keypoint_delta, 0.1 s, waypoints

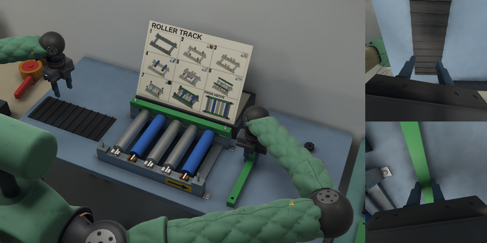R 234 1296 1141, 0 100 0, 91 0 -42, 25. L -467 1162 1385, 0 100 0, 60 0 80, 51. Base. Camera 1322, -1 69 72, 100 1 0

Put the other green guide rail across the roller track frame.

R475465468523500491475500508 L500500500500500500500500500 B500500500
